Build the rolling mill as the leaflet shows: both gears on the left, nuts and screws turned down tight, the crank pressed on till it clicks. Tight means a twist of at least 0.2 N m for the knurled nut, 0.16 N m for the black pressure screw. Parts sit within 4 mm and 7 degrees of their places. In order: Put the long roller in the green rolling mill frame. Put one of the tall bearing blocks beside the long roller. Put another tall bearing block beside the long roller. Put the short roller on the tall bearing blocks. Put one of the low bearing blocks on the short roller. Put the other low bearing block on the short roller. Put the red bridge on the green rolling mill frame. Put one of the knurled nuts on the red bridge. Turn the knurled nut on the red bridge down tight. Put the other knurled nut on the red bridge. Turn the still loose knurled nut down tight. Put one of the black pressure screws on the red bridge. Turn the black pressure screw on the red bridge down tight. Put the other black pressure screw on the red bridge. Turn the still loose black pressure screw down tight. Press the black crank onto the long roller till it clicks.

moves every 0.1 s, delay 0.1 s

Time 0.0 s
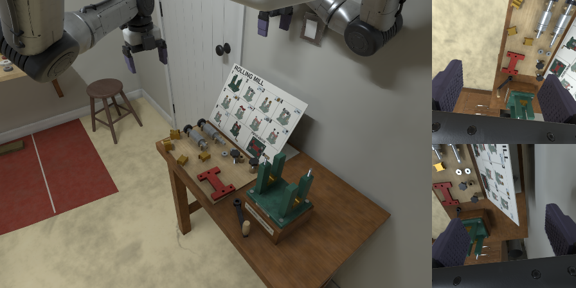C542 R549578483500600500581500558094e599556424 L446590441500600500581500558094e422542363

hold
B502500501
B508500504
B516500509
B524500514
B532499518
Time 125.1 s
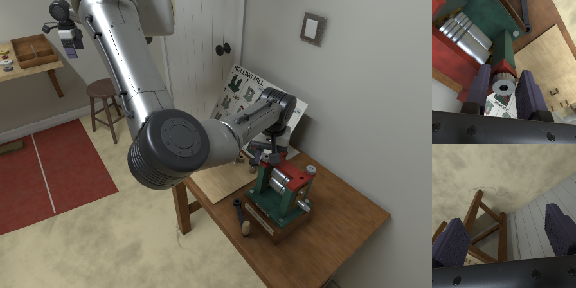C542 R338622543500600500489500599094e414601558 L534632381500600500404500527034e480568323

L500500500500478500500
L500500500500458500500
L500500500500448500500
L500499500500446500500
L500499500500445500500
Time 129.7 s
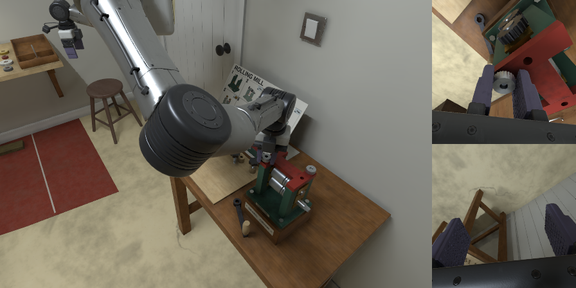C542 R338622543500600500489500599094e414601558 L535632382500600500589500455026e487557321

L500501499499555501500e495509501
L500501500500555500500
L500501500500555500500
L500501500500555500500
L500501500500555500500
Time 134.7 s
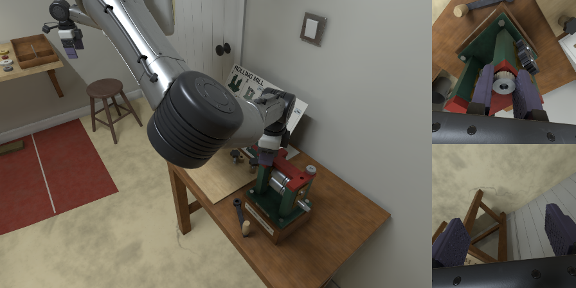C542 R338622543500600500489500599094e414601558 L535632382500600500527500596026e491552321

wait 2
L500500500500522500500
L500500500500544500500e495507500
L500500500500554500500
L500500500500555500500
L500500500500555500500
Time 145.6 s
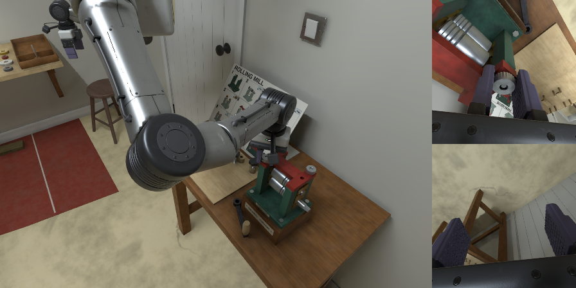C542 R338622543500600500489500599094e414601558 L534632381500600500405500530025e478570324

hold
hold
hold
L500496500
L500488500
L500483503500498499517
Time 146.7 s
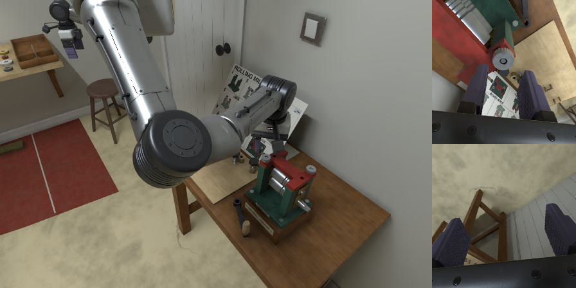C542 R338622543500600500489500599094e414601558 L534626387500600500401500516048e482570326

L500506514500466500500
L501508517500458500500
L501511522500454500500
L501513525500452500500
L500515527500452500500
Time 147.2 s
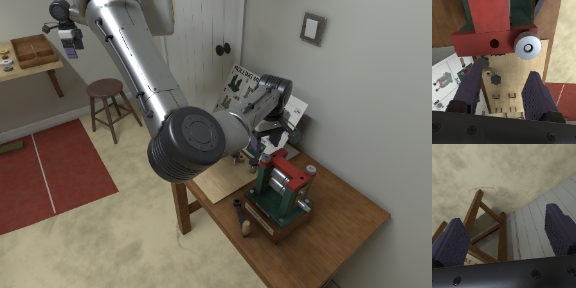C542 R338622543500600500489500599094e414601558 L535630396500600500413500450051e489571331

L500517528501452500500
L500518529501453500500
L500520527500453500500e514509521
L500521525500453500500e513508520
L500522522500454500500e513506519
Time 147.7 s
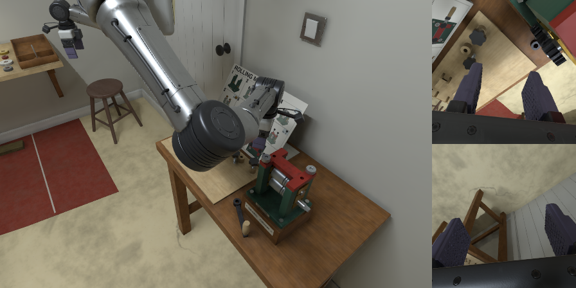C542 R338622543500600500489500599094e414601558 L535640410500600500481500402051e497575342

L501519518500458500500e512503516
L500516513500466500500
L500513509500475500500
L500511506500483500500
L500517508500485500500
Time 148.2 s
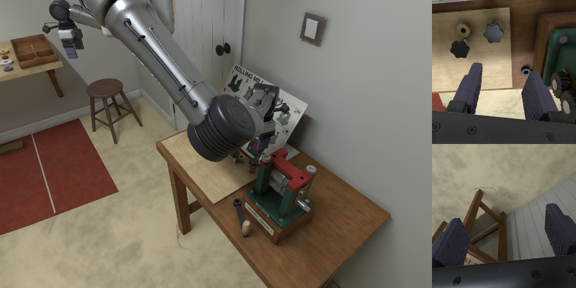C542 R338622543500600500489500599094e414601558 L535649417500600500542500409051e502576348

L500530513501481500500
L500539514501479500500
L500539510500480500500
L500530504500485499500
L500520502500490499500
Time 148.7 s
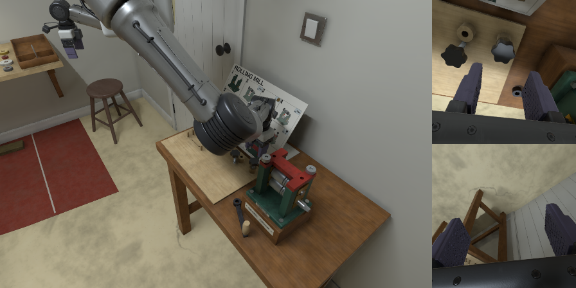C542 R338622543500600500489500599094e414601558 L535665423500600500569500428051e503582358

L500510501500495500500
L500504500
L500501499
L499500499500500500500
hold
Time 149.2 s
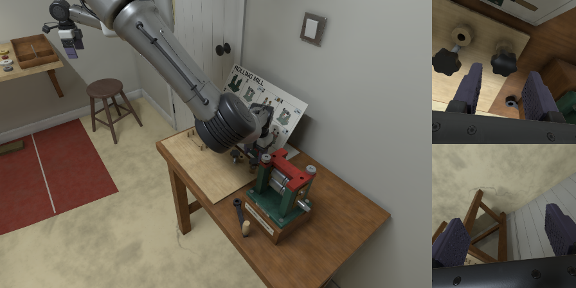C542 R338622543500600500489500599094e414601558 L535669423500600500574500432051e503582359

L500503500
L501510500
L500517501
L500521502
L500519501
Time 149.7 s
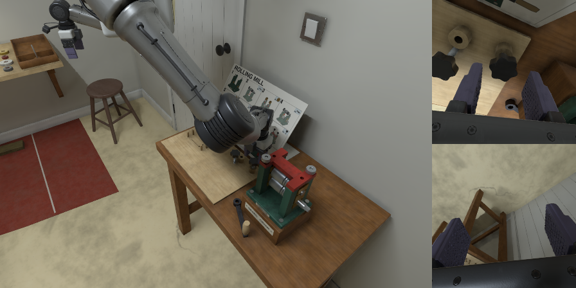C542 R338622543500600500489500599094e414601558 L535674423500600500574500432051e502585363

L501514500
L500508500
hold
hold
L500500499500500500460
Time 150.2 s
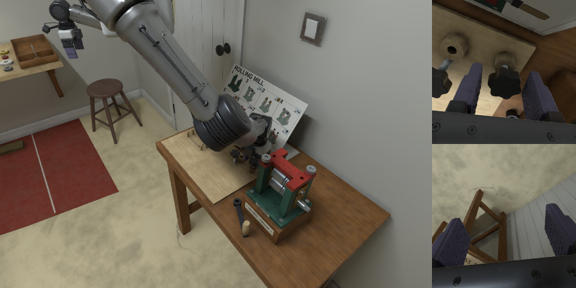C542 R338622543500600500489500599094e414601558 L535679423500600501574500432051e502586365

L500500499500500500460
L500500500500500500460
hold
hold
L500500500500500500460
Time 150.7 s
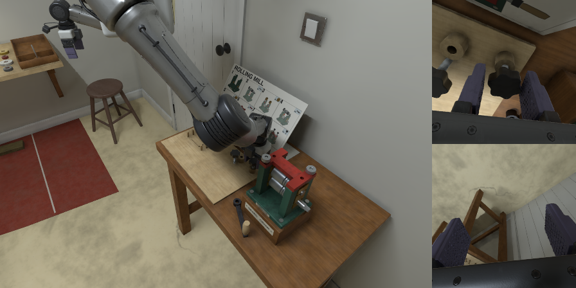C542 R338622543500600500489500599094e414601558 L535679423500600501574500432037e502586365

L500500500500500500463
hold
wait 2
L500492500
L500482500
L501469499500498500500e503489484
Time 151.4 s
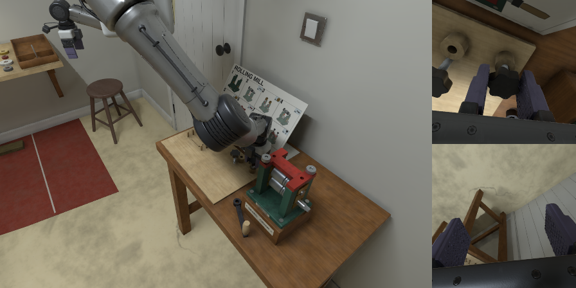C542 R338622543500600500489500599094e414601558 L535677423500600500574500432036e502585363

L501459499500495500500
L502448498500489500500
L502441496500481500500
L503438492500476500500
L504441488499474501500e510467476
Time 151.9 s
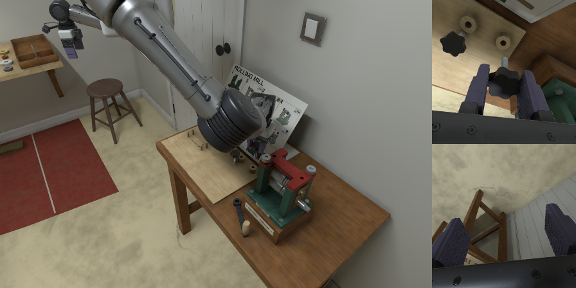C542 R338622543500600500489500599094e414601558 L536652422501600501586500448036e507572351

L505450487499477501500e501479479
L505462487500480501500e496487482
L503474489500484500500e494493486
L504481490500485500500e495496490
L504482489500481500500e496494490
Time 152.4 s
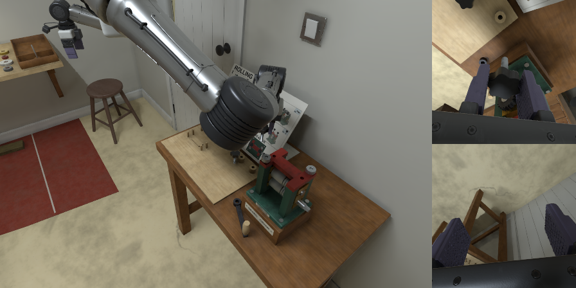C542 R338622543500600500489500599094e414601558 L538631416500600500598500482036e506565342

L506479484500473500500e494492487
L509476478500465500500e492489483
L511476472500459500500e489488480
L513478467500456500500e489485479
L513482463500455500500e487486479
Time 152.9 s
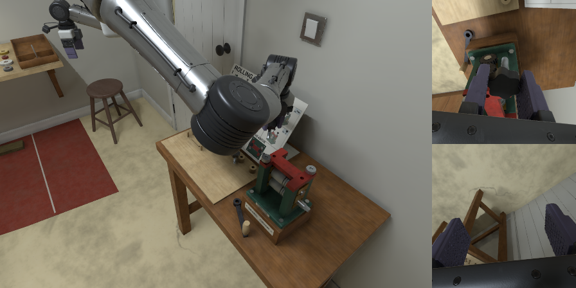C542 R338622543500600500489500599094e414601558 L542620405500600501592499539036e502559333

L514487461500455500500e487485480
L515491460500455500500e486489482
L515494461500455500500e487489484
L513496463500455500500e490487486
L512496467500456500500e491490489
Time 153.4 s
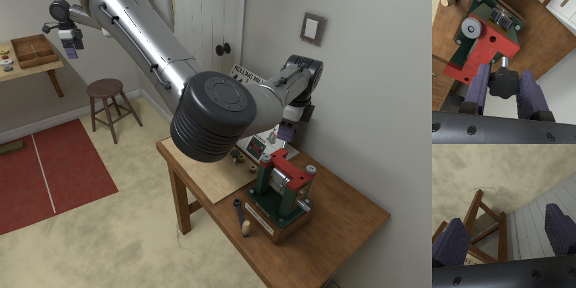C542 R338622543500600500489500599094e414601558 L549615385500600501536500593036e495552324

L511498472500458500500e491497492
L508499479499465500500e494499495
L506500484499473499500
L505500487500482499500
L504502487500488500500
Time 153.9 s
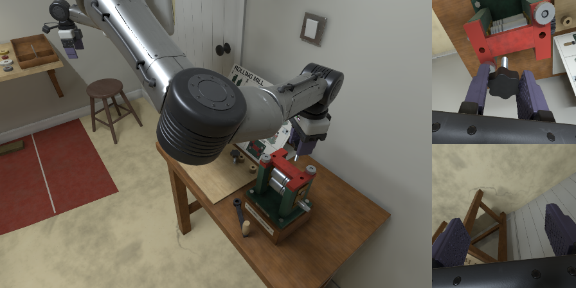C542 R338622543500600500489500599094e414601558 L554614373500600500475500597036e492550321

L506505484500491500500
L508509481500493500500
L506510484500495500500
L502509492500496500500
hold
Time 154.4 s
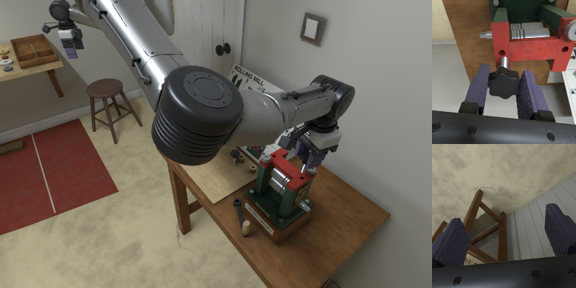C542 R338622543500600500489500599094e414601558 L556617365500600500462500592036e491550321

L500502500
hold
hold
L500505501499500500500
L500511501498499500500
L500515501
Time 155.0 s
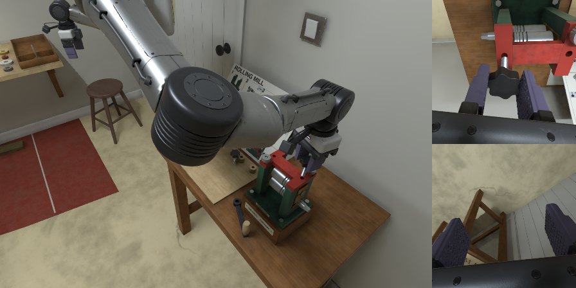C542 R338622543500600500489500599094e414601558 L556620365500600499460501592036e492551321

L501515500499500499500
L500514500
L500511500
L500506500
hold
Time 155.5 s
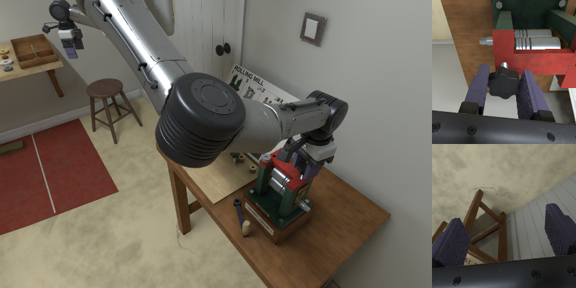C542 R338622543500600500489500599094e414601558 L557626365501600498460502592036e492553323

hold
L500502500500523500500
L500502500500546499500e497507502
L500502500500557499500
L500502500500558498500
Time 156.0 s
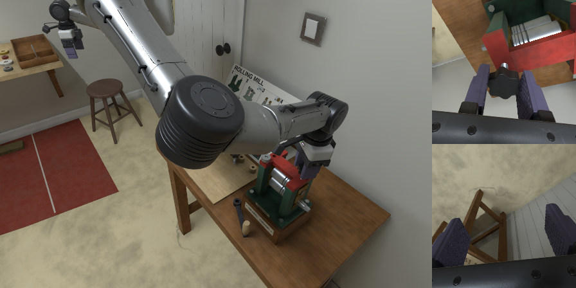C542 R338622543500600500489500599094e414601558 L557626365500600498510502599036e492555323

L500502500500559498500
L500502500500559498500e496509501
L500502500500558498500
L500502499500558498500
L500502499500559498500
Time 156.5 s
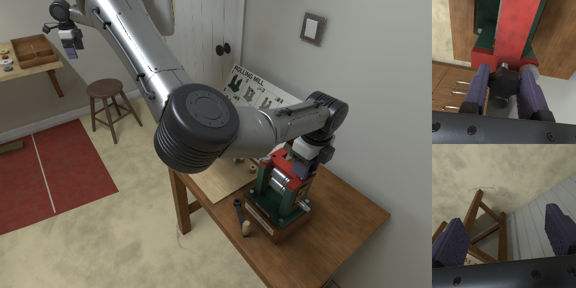C542 R338622543500600500489500599094e414601558 L557626365500600498590501543036e491558324

L499502499500559498500e495509502
L499502499500559498500
L499502499500559498500
L499502499500558498500
L499502499499558498500e499501500
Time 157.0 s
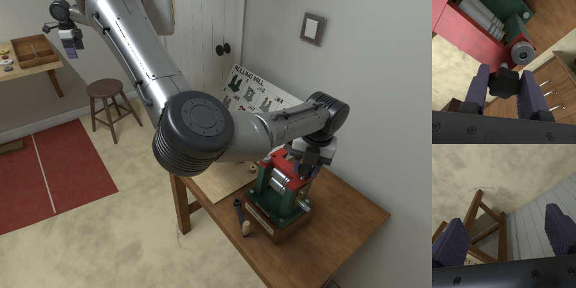C542 R338622543500600500489500599094e414601558 L557626365500600499583500444036e489562325

L499502499499559498500
L499502499499559498500e500499499
L499502499499559498500
L499502500499559498500
L499502500499559498500e500500500
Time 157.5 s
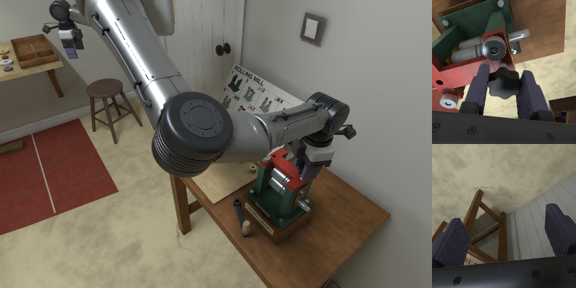C542 R338622543500600500489500599094e414601558 L557626365500600499493499400036e488562325

L499502500499558499500
L499502500499558499500
L499502500499558499500e500500500
L499502500499559499500
L499502500500559498500
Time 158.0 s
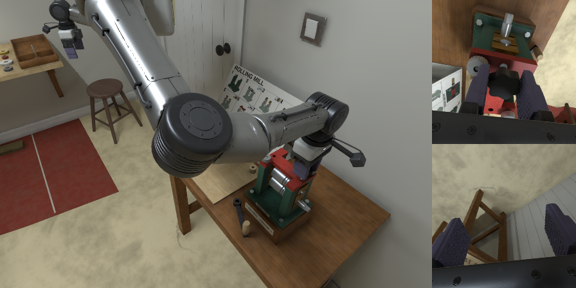C542 R338622543500600500489500599094e414601558 L557626365500600498411499454036e489562325

L499502500500559498500e500499499
L499502500500558498500
L499502500500558498500
L499502500499554498510
L499502500499536498500
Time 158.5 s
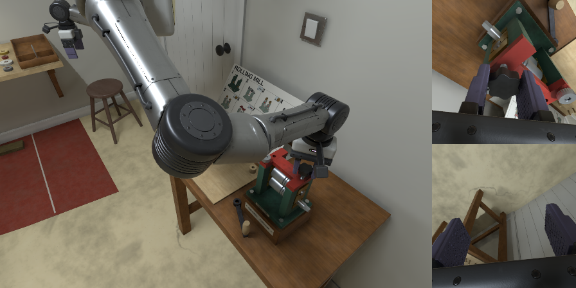C542 R338622543500600500489500599094e414601558 L557627365499600498414500551036e488563325

hold
hold
L501499500500497499500
L501499500500478500500
L500499500500458500500
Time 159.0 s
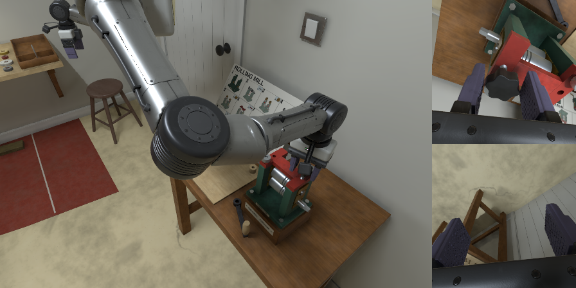C542 R338622543500600500489500599094e414601558 L557627365501600498415502553046e488563325

L500499500501447500500
L500499500501446500500
L500499500500446500500
L501499500500445500500
L500500499500445500500
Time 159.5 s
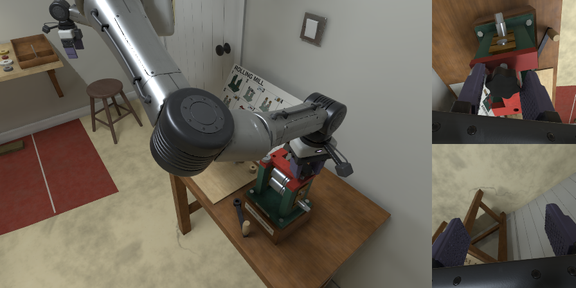C542 R338622543500600500489500599094e414601558 L557627365502600499408502460046e489558323

L500500500500445500500
L499499500500445501500
L500499500500445501500
L500500500500445500500e501497500
L500500500500446500500
